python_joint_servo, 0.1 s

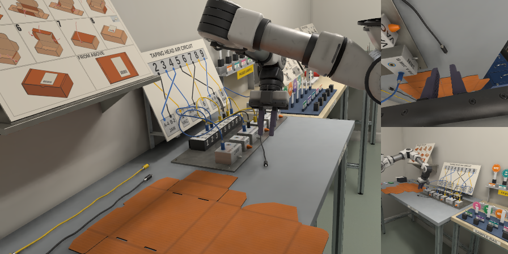R joints -13 111 106 116 70 96 -11, 561 -184 98, -5 49 -87, -100 -9 0, 22. Torso joints 664. Base. Camera 219 797 458, 50 -81 -30, -86 -50 -9
arm.servo_j([-0.222, 1.946, 1.859, 2.020, 1.228, 1.670, -0.195])
arm.gripper.move(0.022)
torso.move(0.664)
base.move(0.000, 0.000, 0.000)

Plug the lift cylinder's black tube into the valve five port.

arm.servo_j([-0.270, 1.936, 1.884, 2.070, 1.259, 1.639, -0.211])
